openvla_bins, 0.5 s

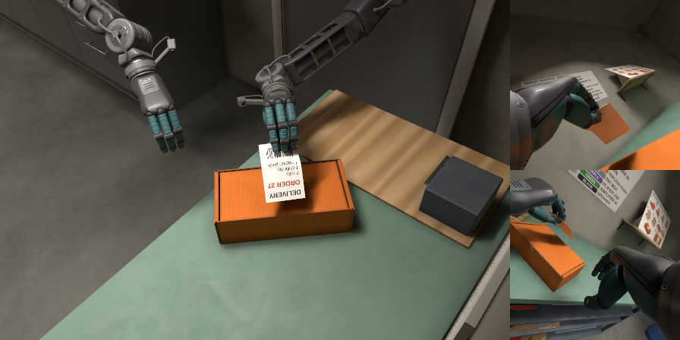R -170 -67 923, 20 82 53, 35 44 -82, 45, tips 15 17 124, 21 76 125, 4 77 125, -13 77 122. L 46 -44 846, 11 94 -31, 6 30 95, 0, tips 15 -42 124, 21 -52 125, 4 -52 125, -13 -48 121. Base. Camera 1608, -8 -67 -74

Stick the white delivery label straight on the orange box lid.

128 128 128 128 128 128 119 128 128 128 128 128 128 128 128 128 128 128 128 114 135 135 130 134 135 0 128 128 128 128 128 128 128 128 128 128 128 128 128 128 128
